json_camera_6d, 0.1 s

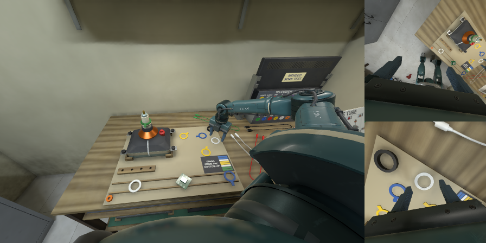R 209 90 734, 0 77 63, 77 41 -50, 66. L -416 -110 167, 0 78 63, 82 -36 44, 110. Base. Head -34 39. Camera 582, 0 -78 -62
{"right": {"position": [0.209, 0.090, 0.734], "rotation": [0.644, -0.486, 0.592, 0.765, 0.406, -0.499], "gripper": 0.066}, "left": {"position": [-0.416, -0.110, 0.167], "rotation": [-0.567, -0.515, 0.642, 0.823, -0.355, 0.442], "gripper": 0.110}, "base": [0.000, 0.000, 0.000], "head": [-0.602, 0.674]}

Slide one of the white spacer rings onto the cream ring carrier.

{"right": {"position": [0.207, 0.093, 0.738], "rotation": [0.644, -0.486, 0.591, 0.765, 0.406, -0.499], "gripper": 0.066}, "left": {"position": [-0.416, -0.110, 0.167], "rotation": [-0.567, -0.515, 0.643, 0.823, -0.355, 0.442], "gripper": 0.110}, "base": [0.000, 0.000, 0.000], "head": [-0.601, 0.674]}
